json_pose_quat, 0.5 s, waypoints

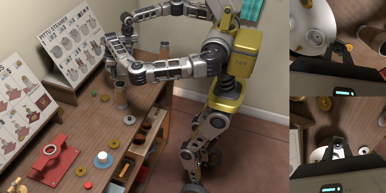R 558 -38 123, 0 0 -100, -84 -54 0, 29. L 540 177 122, 0 0 -100, -34 94 0, 29. Base. Camera -80 1208 1051, 29 -68 -68, -92 -40 1
{"right": {"position": [0.558, -0.038, 0.123], "rotation": [0.001, 0.878, -0.478, 0.001], "gripper": 0.029}, "left": {"position": [0.540, 0.177, 0.122], "rotation": [0.000, -0.172, 0.985, 0.000], "gripper": 0.029}, "base": [0.000, 0.000, 0.000]}

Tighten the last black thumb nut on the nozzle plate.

{"right": {"rotation": [0.001, 0.590, -0.807, 0.000], "gripper": 0.021}, "left": {"rotation": [-0.001, 0.017, 1.000, 0.000], "gripper": 0.044}}
